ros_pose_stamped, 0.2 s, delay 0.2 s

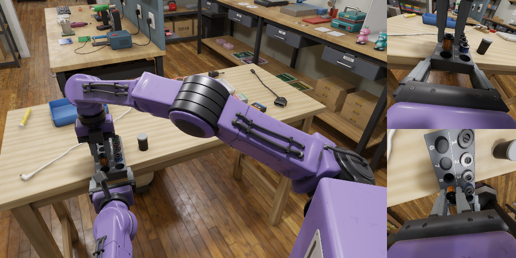R 642 -345 57, 0 0 -100, -85 -53 0, 24. L 604 -314 11, 52 -83 -21, -85 -53 0, 88. Camera 247 161 575, 19 -79 -58, -97 -24 0
right_pose: {position: {x: 0.6425, y: -0.3454, z: 0.0574}, orientation: {x: -0.875, y: 0.485, z: 0.000, w: 0.001}}
right_gripper: {position: 0.0237}
left_pose: {position: {x: 0.6035, y: -0.3138, z: 0.0108}, orientation: {x: 0.680, y: -0.377, z: 0.550, w: 0.307}}
left_gripper: {position: 0.0876}

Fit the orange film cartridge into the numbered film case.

right_pose: {position: {x: 0.6422, y: -0.3448, z: 0.0459}, orientation: {x: -0.875, y: 0.484, z: -0.001, w: 0.002}}
right_gripper: {position: 0.0177}
left_pose: {position: {x: 0.6036, y: -0.3138, z: 0.0106}, orientation: {x: 0.680, y: -0.377, z: 0.549, w: 0.307}}
left_gripper: {position: 0.0776}
